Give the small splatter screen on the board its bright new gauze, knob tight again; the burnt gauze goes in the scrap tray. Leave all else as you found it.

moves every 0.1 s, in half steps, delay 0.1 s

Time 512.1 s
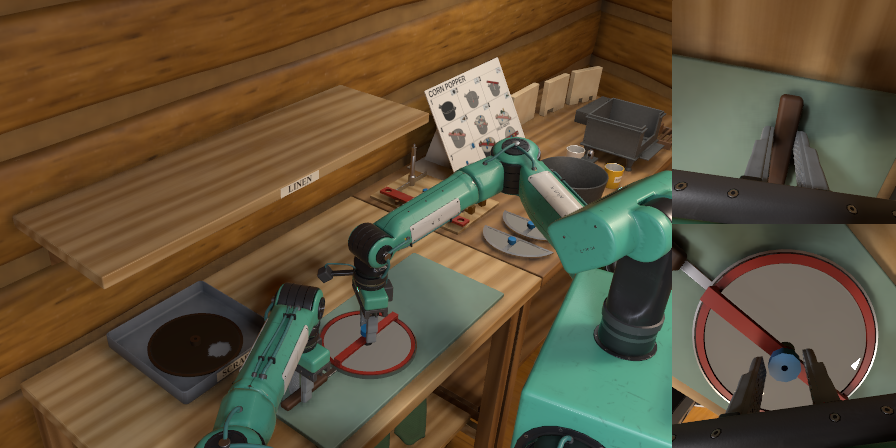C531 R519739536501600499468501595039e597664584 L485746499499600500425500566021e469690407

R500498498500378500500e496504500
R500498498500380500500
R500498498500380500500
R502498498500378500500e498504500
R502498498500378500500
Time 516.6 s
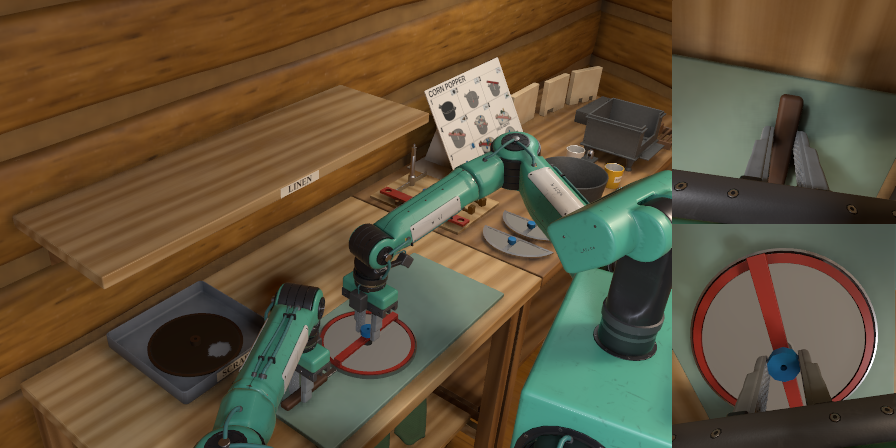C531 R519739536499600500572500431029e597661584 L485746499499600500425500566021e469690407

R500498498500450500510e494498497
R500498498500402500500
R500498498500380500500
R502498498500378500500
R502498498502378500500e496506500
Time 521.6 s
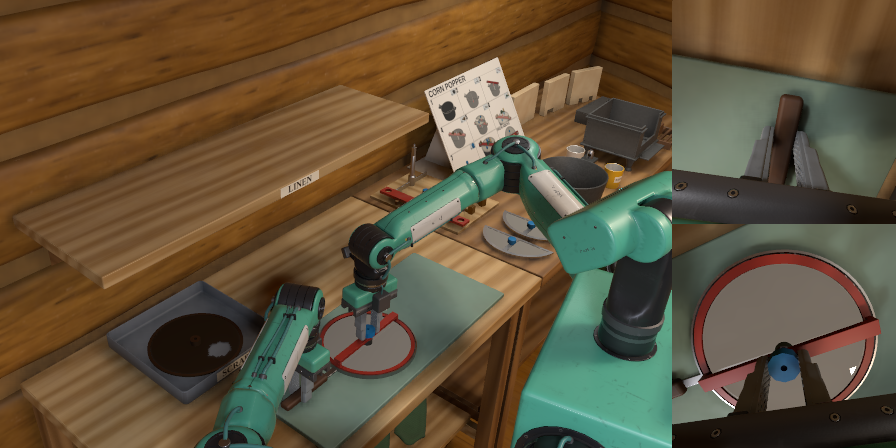C531 R519739536500600500584500554029e597663584 L485746499499600500425500566021e469690407

R500500496500622500500
R500500498500624500500e494494497
R500500498500624500500
R500498498500614500500
R500498498500572500500
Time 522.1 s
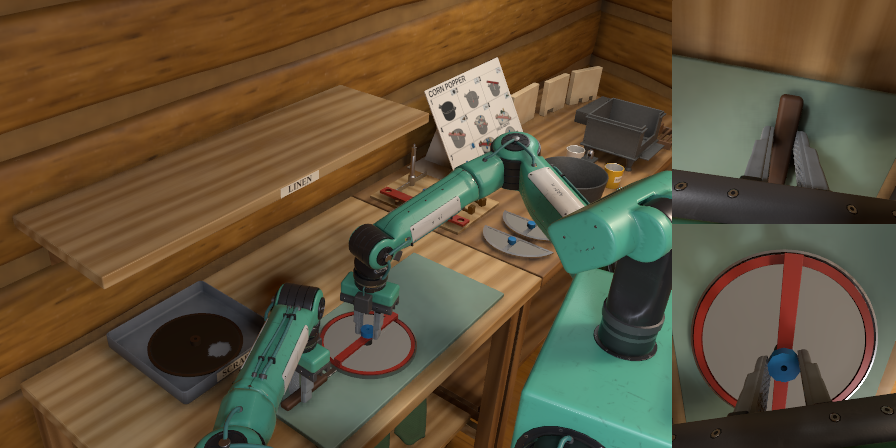C531 R519739536500600500586500449029e596661583 L485746499499600500425500566021e469690407

R500498496500528500500
hold
hold
R500498498500452500510e498500500
R500498498500404500500
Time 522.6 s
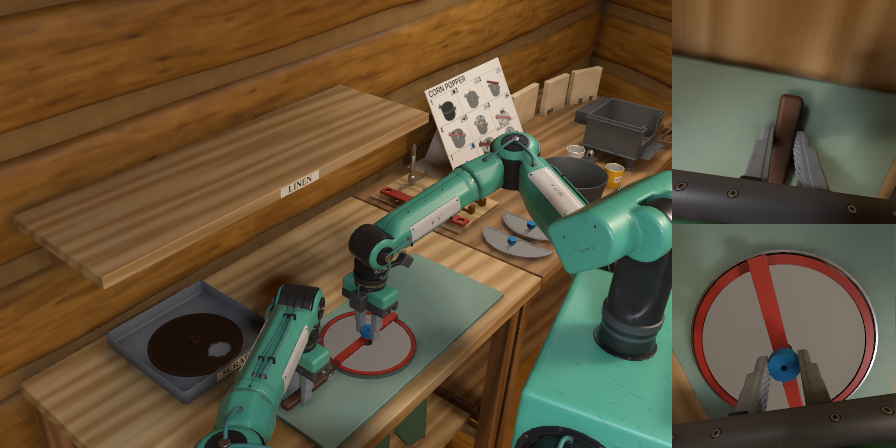C531 R519739536500600500575500434029e596661583 L485746499499600500425500566021e469690407

R500498498500382500500
R500500498500380500500e496506500
R500500498500380500500
R500498498500380500500
R502498498500380500500e500510502
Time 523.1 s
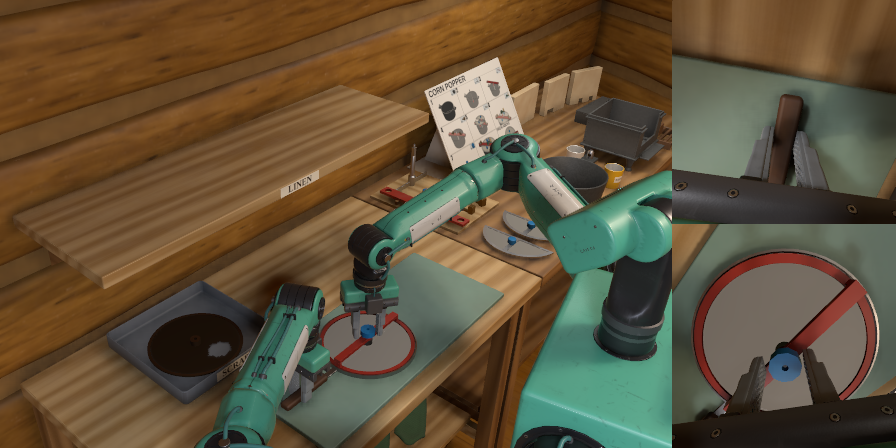C531 R519740536500600500594500533039e596662584 L485746499499600500425500566021e469690407

R500496498500380500500
R502498498500382500500e498504500
R502500498500382500500
R502498498500380500500
R500498498500380500500e496504500
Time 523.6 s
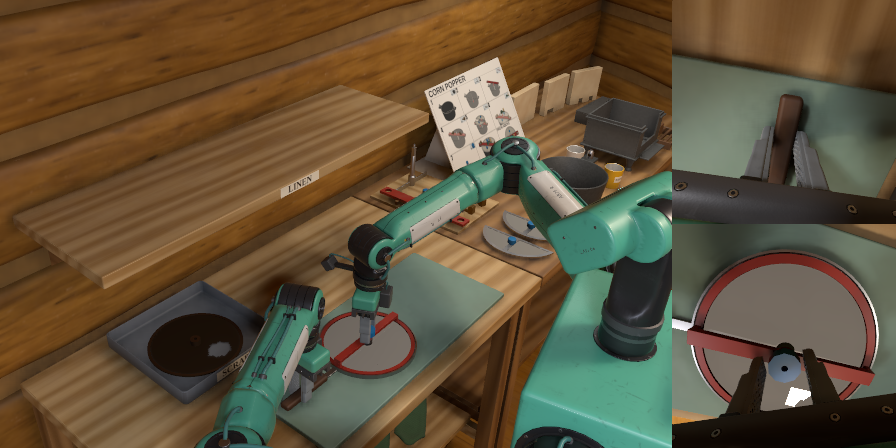C531 R519740536500600500515500599039e597664584 L485746499499600500425500566021e469690407

R500498498500380500500
R500498498500380500500
R502498498500382500500e498504500
R500498498498382500500
R500498498500380500500
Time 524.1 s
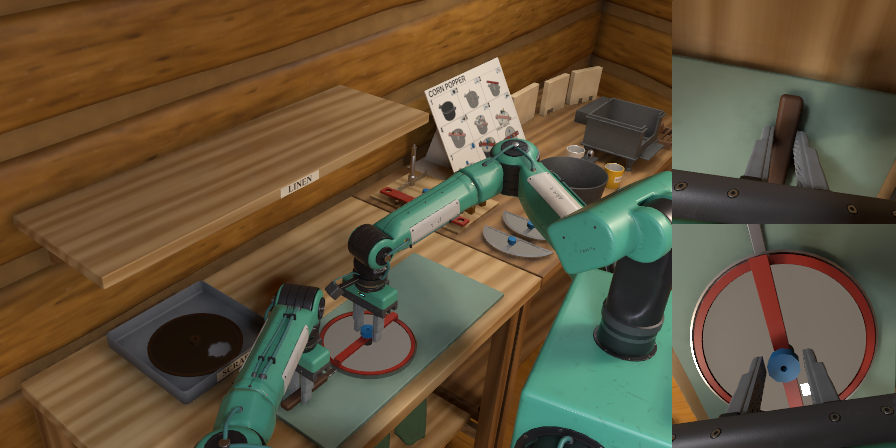C531 R519739536500600500420500560039e597665584 L485746499499600500425500566021e469690407

R500498498500386500500e496504500
R502498496500422500500
R500498498500460500478
R502500498500486500500
R500498498
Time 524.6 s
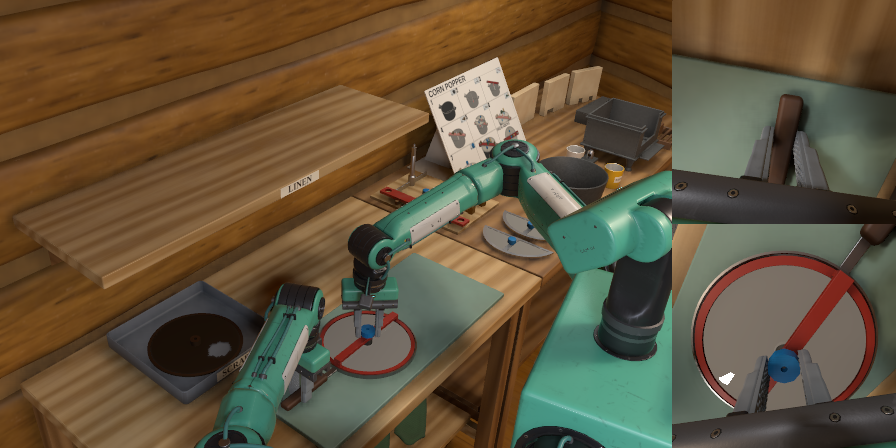C531 R519739536500600500400500493029e597666584 L485746499499600500425500566021e469690407

hold
R500498498500508500500
R500498498500550500500
R500498498500594500500e494498497
R500498498500618500500
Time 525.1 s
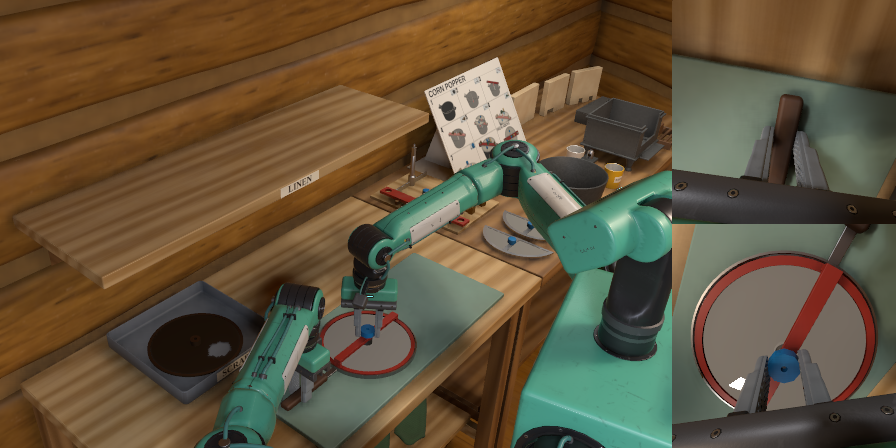C531 R519739536500600500401500517029e597666584 L485746499499600500425500566021e469690407

R502498498500622500500
R502498498500622500500e496494498
R502498498500622500500
R500498496500622500500
R500498496500618500500e494496497
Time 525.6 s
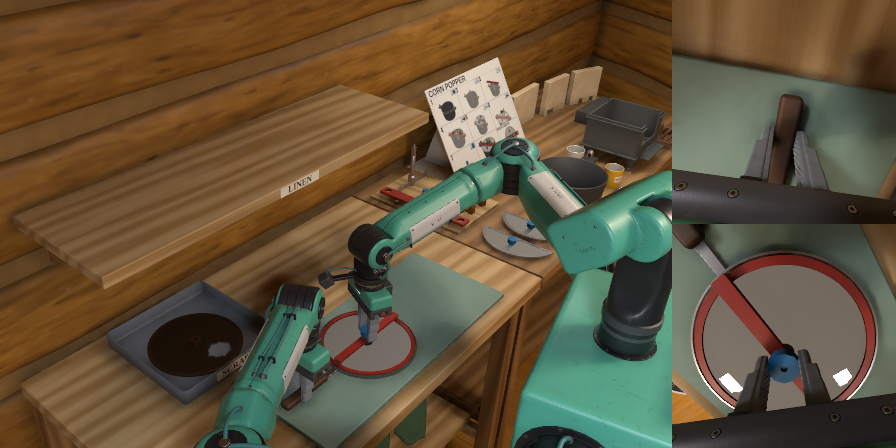C531 R519740536500600500470500595029e597665584 L485746499499600500425500566021e469690407

R500498496500596500500
R500498496500572500500
R500498498500560500500
R500498498500558500500
R500498498500560500500e494498497
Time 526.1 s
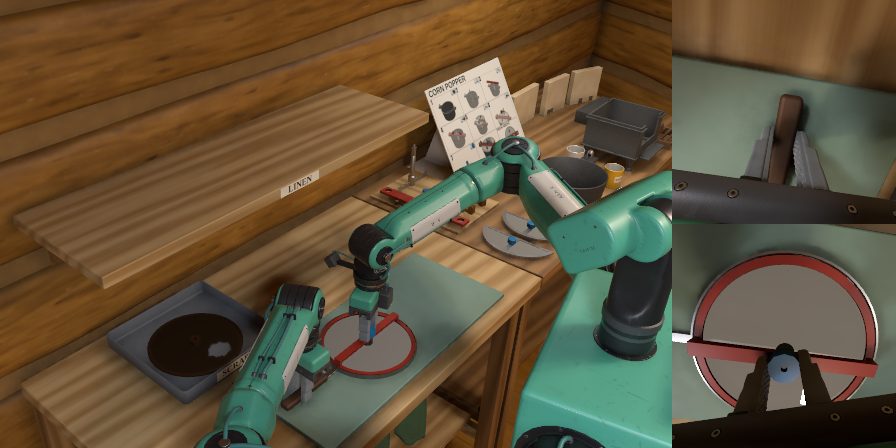C531 R519740536500600500543500590029e597664584 L485746499499600500425500566021e469690407

R500498496500560500500
R500498496500560500500
R500498498500556500500
R498498498500536500500
R498498498500516500500
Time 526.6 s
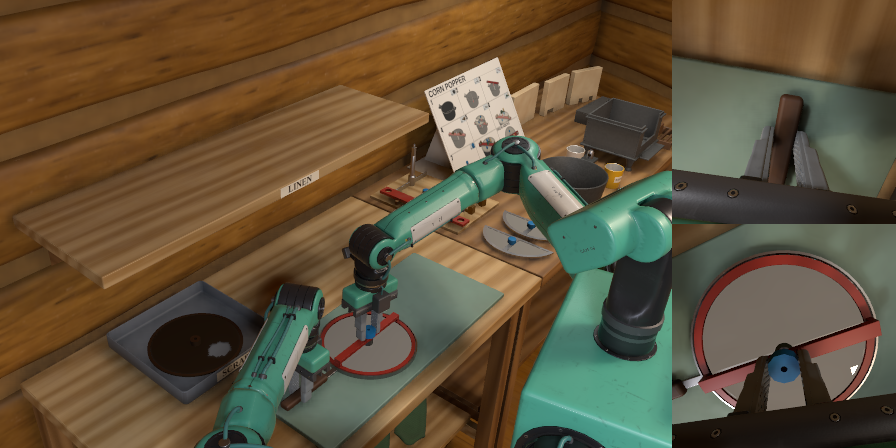C531 R520740536500600500580500560029e597664584 L485746499499600500425500567021e469690407

hold
hold
R500498498500500500500
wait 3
R500498498500500500531 L502500498500500500529
hold
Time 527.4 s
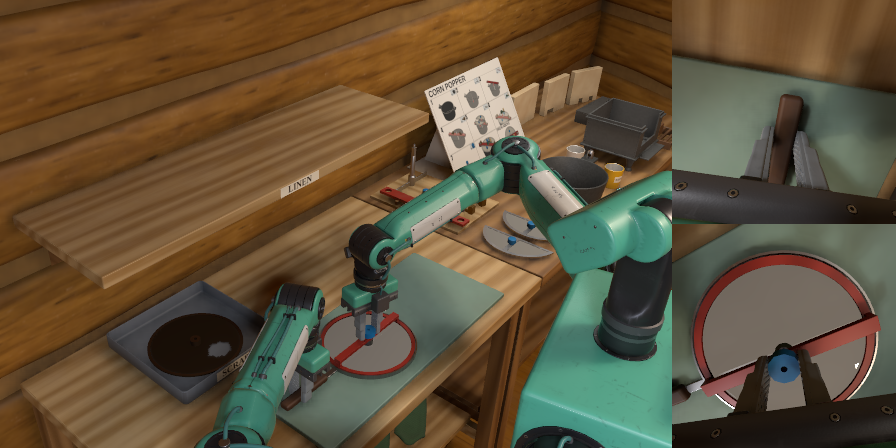C531 R519740536500600500581500558032e597664584 L485746498499600500425500566021e469690407

hold
hold
R502494496500502500500 L500492498
R500480496500504500500 L500480498
R504460498 L502460496
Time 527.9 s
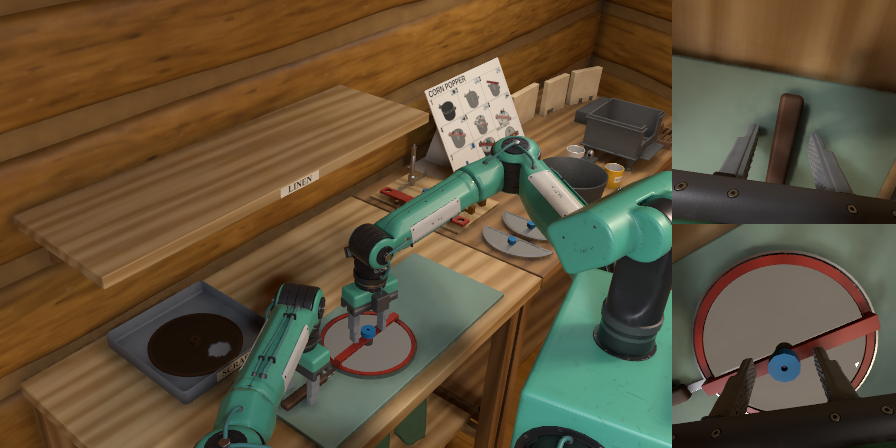C531 R520739536500600500582500557060e597664584 L485745499499600500425500566050e469690407

R514432499 L507430491
R530418499 L516410483
R556424501 L531410473
R566442502 L535424467
R554462501e550486506 L528448474e497472488
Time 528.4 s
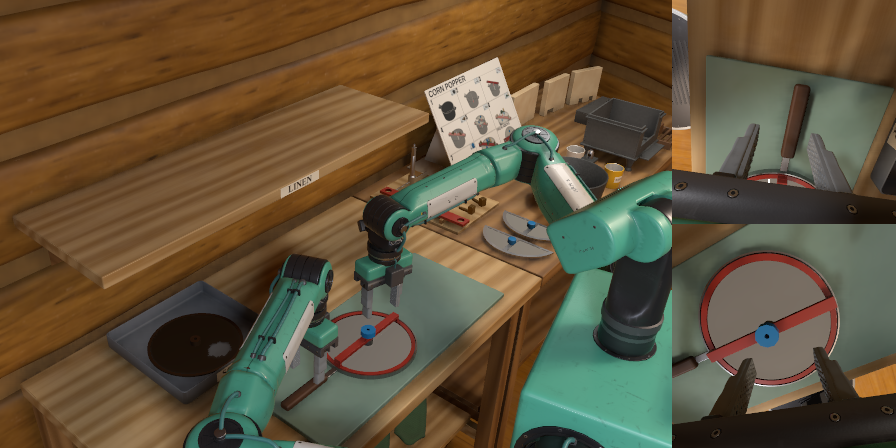C531 R530721536499600500582501557060e609658586 L491725494499600500425499566050e467680404

R530478501 L518470483
R512490499 L507488491
hold
hold
hold
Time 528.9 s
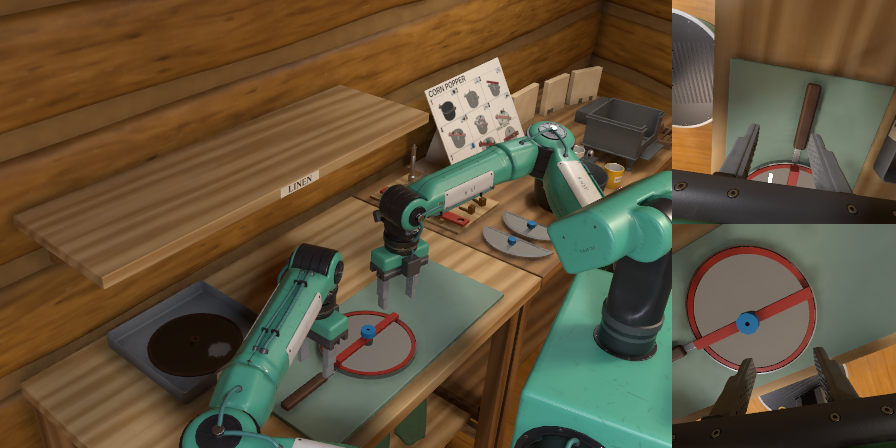C531 R533718537500600500582500557060e613656586 L493721492499600500425500566050e467678403

L502498498
hold
hold
hold
hold
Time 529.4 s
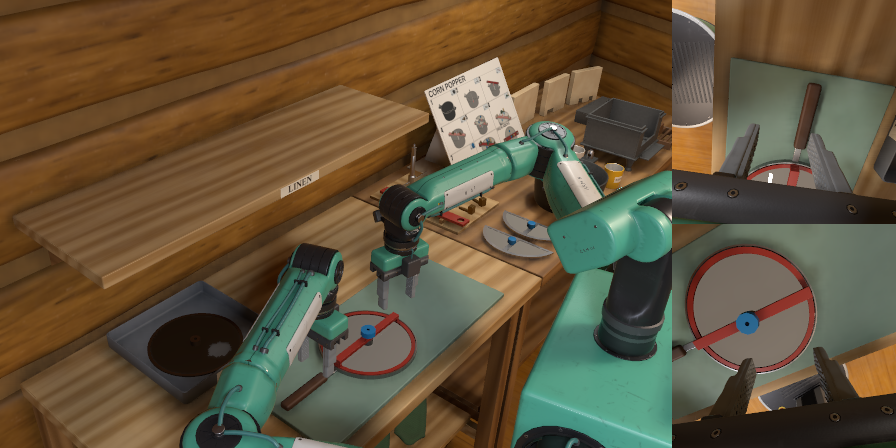C531 R533718537500600500582500557060e613656586 L493721492499600500425500566050e467678403

hold
hold
hold
hold
hold
